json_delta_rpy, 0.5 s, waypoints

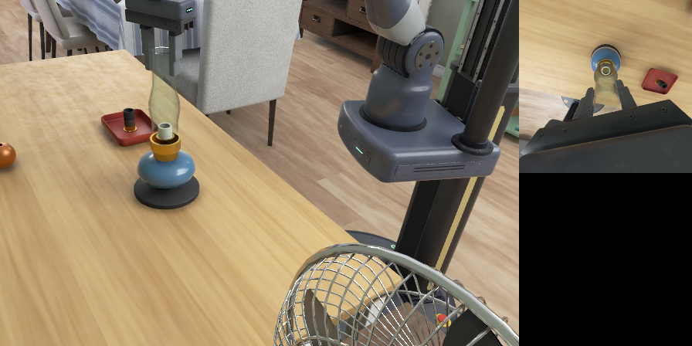R 614 109 1036, 0 0 -100, 80 -60 -1, 40. Base. Camera 647 926 1346, -23 -81 -55, -97 22 8

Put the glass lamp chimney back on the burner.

{"arm": {"position": {"x": -0.3, "y": 0.1, "z": -12.0}, "grip": 0.32}}
